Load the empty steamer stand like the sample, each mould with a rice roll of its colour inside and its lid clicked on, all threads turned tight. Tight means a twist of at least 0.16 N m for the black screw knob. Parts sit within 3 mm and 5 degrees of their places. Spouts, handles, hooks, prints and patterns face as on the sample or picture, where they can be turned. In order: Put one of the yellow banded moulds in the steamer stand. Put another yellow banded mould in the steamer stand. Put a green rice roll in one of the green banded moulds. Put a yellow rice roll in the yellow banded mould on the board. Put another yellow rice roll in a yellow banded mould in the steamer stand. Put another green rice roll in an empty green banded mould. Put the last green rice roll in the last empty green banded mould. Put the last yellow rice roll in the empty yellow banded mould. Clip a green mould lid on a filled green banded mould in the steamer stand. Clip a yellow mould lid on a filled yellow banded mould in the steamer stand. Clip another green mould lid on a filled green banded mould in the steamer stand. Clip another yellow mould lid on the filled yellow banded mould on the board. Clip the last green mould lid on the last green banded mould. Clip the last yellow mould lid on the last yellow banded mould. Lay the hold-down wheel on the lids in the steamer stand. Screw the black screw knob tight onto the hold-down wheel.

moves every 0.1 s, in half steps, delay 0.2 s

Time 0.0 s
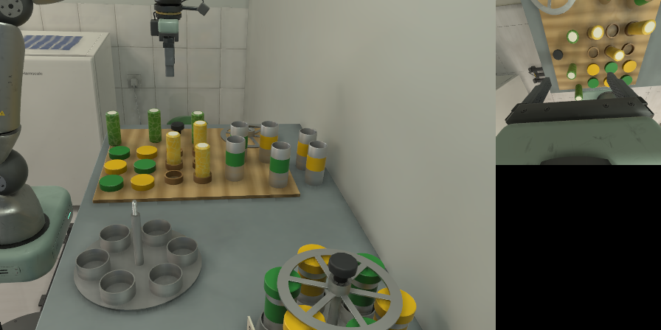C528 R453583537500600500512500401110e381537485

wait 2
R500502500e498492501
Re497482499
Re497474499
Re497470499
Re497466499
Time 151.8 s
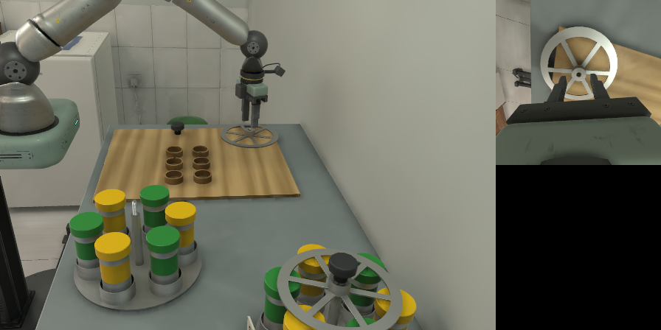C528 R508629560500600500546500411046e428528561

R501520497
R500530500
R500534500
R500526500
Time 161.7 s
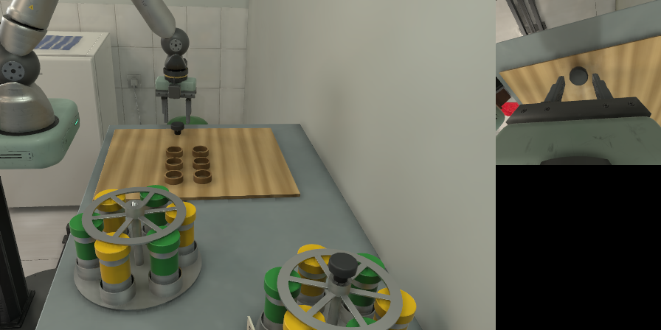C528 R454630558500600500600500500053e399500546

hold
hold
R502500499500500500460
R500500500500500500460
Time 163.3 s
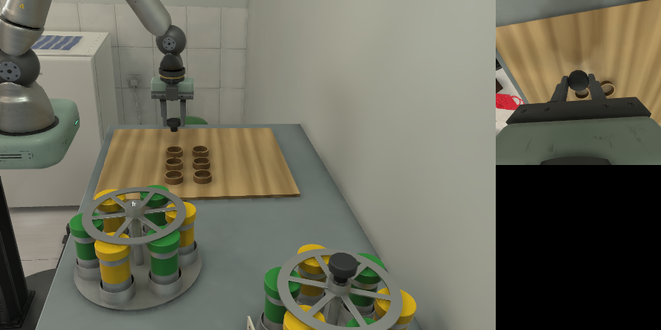C528 R454624539500600500600500508038e395497538

R501474399500486500500
R501474399500486500500
R502474401500484500500
R502474401499484498500
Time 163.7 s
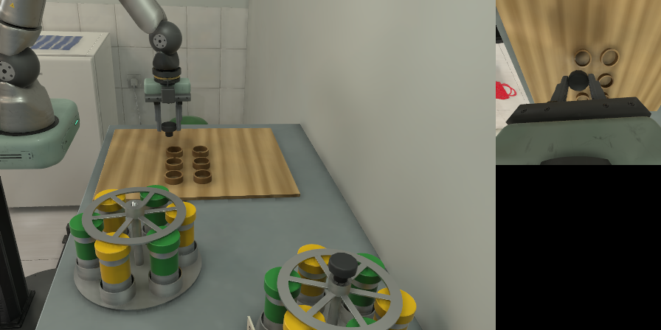C528 R454617514500600500598500520038e391495529

R500474399498484501500
R500474399498484501500
R501476399500484500500
R501476399500484500500e514510470
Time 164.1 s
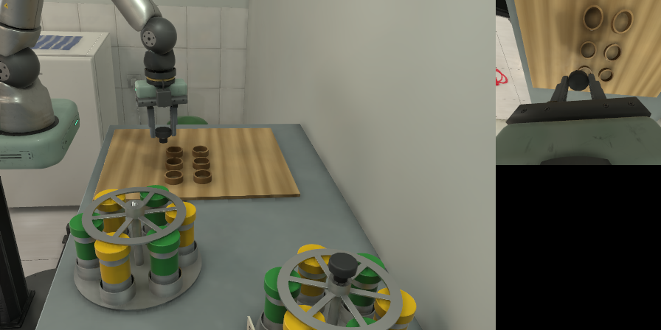C528 R455611491500600500595500533038e391495522

R501476399500484500500e516512470
R501478399500484500500
R501478399499484498500
R501478399497484499500
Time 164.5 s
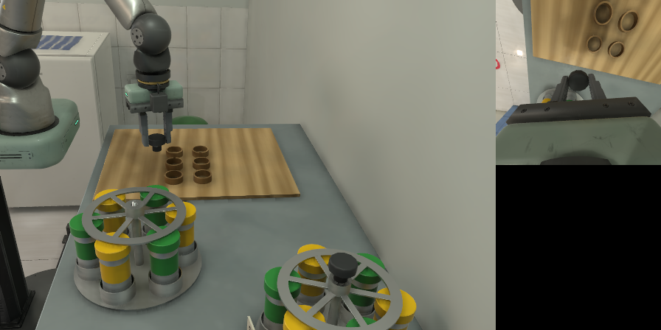C528 R455605469500600500590500544038e393497515

R501476399498486501500
R501478399500486500500
R501482399500484500500e501526430
R501484399500486500500e481532407
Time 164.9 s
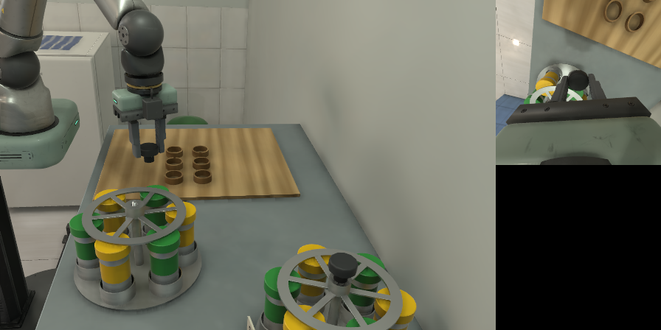C528 R455601449500600500585500553038e397502505

R501484397500488500500e467538397
R501486403499488498500e466546400
R500492414499488498500e470550411
R500504439e482540436
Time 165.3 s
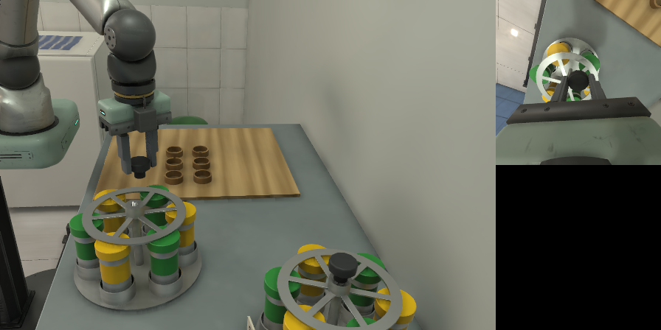C528 R456596423500600500577500563038e394509485

R500512468e492524467
R501508491498498501500e496510489
Re499502498
R500500500
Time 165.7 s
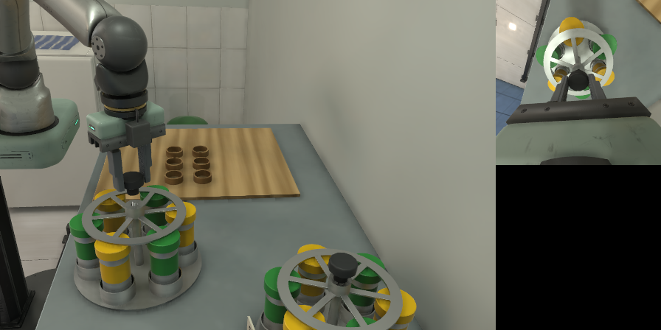C528 R455597412500600500575500566038e390518471

hold
hold
R501500502
R501500504
hold
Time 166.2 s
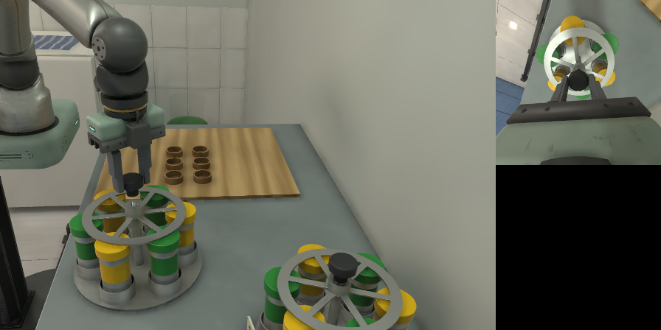C528 R455597411500600500574500567038e390518471

R503500501
hold
hold
hold
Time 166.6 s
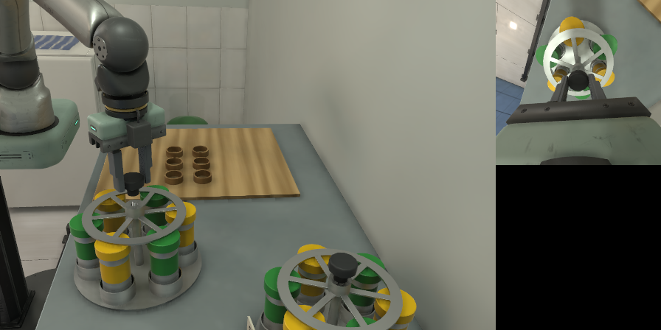C528 R455597412500600500574500567038e390518471

R500508500
R499516498
R499518498
R498514501
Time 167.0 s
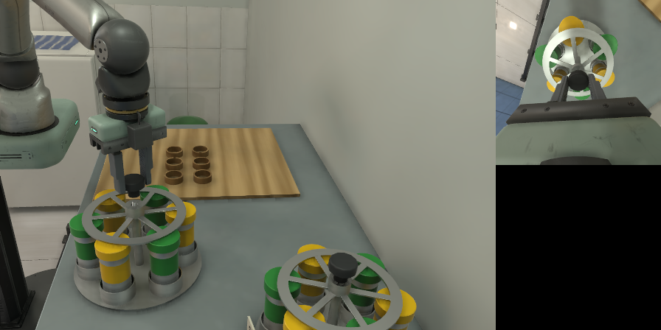C528 R456599412500600500574500567038e390518471

R498512501
R500510500500506500500
R501508502502528499500
R499508503502554499500
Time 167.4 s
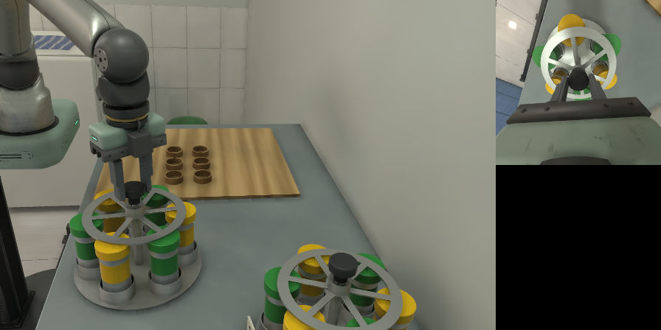C528 R456601412500600500575500567038e390519470

R499508503500580500500
R499508503502600499500
R501508502502608499500
R501508502502608499500
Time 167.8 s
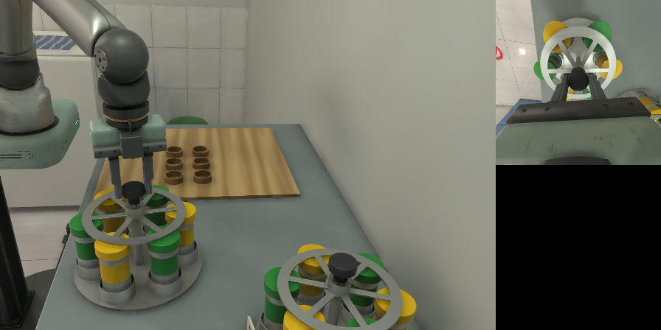C528 R456601412500600499597500525038e392518472

R501508502502608499500
R501508502502610499500
R501508502500610500500
R501508502500610500500
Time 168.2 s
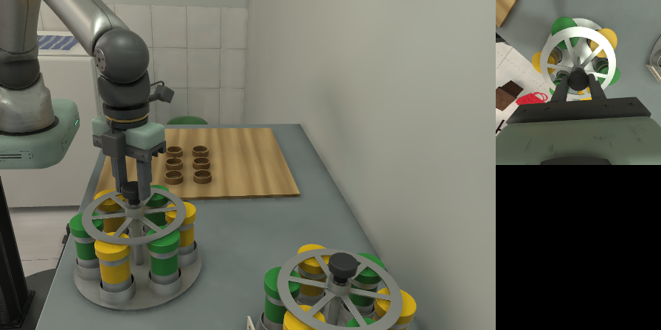C528 R456602412500600500584500445038e396518475

R501506502500608500500
R501506502500608500500
R500506500500610500500
R500506500500602500500
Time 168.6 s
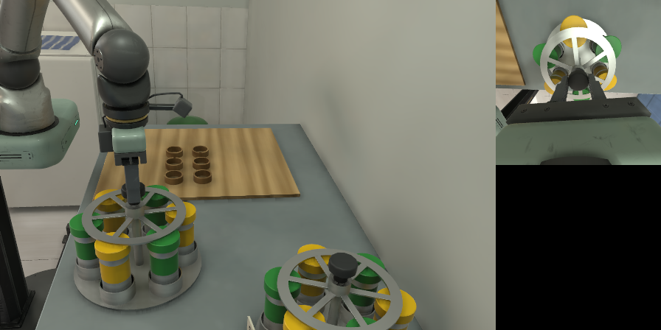C528 R455602412500600500515500401038e401518479

R500506500500562500500
R500506500500522500500
hold
hold
